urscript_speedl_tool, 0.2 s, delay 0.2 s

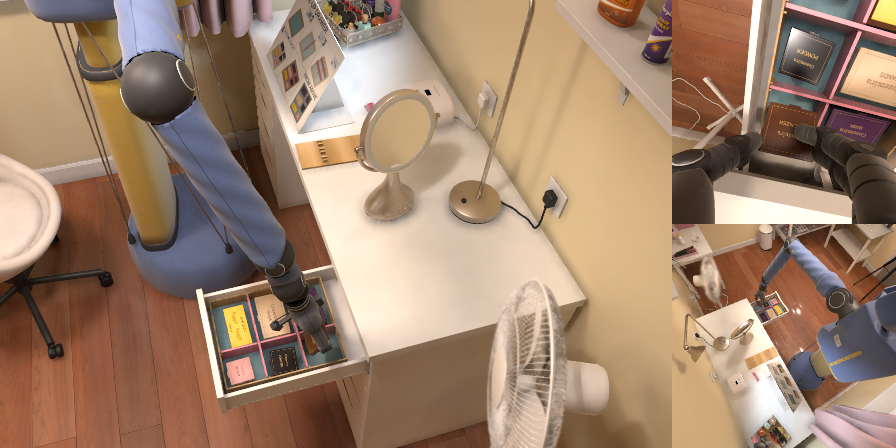R -18 1430 810, 25 97 8, -45 4 89, 50, tips 0 -38 176, 15 22 174, -15 46 178. Base. Camera 1558, 1 77 63, 100 -2 0

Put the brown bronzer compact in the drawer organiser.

speedl(in_tool([0.016, -0.001, 0.117, -0.02, 0.25, 0.03]), a=5)
rq_move(196)
set_thumb([0.000, 0.000, 0.000])
set_index([0.000, 0.000, 0.000])
set_middle([0.000, 0.000, 0.000])
set_base([0.000, 0.000, 0.00])
